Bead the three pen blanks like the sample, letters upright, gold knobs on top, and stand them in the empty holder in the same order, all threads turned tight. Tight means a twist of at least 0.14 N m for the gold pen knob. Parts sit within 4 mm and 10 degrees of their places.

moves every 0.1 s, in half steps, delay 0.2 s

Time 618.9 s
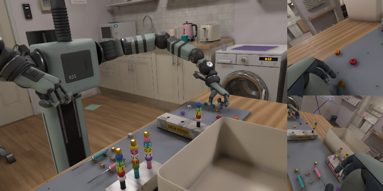C518 R441547385511594533595500468016t514519590i514559592m505536563r492534555e349510400 L573597470471591470428500569013t514478591i514443592m506463562r492466555e525527551

hold
hold
Lt500498500i500501500
Lt500495500i500505500
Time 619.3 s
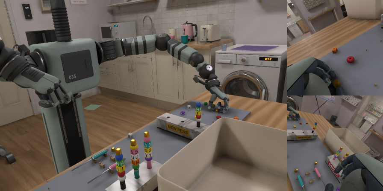C518 R441547385511594533595500468016t514519590i514559592m505536563r492534555e349510400 L573600469471591469427500569012t514478590i515443591m506463562r492466555e525529550

L498504501
hold
Li501505500
hold
Li501505500
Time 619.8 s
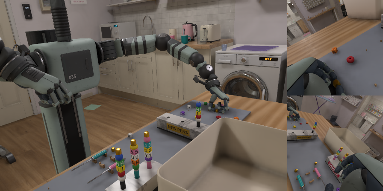C518 R441547385511594533595500468016t514519590i514559592m505536563r492534555e349510400 L573600469471591469427500569008t515475590i515447591m506463562r492466555e525529550

Lt499497500i500505500
hold
Lt500499499i500501499
Lt500497498i500502498m500500499r500500499
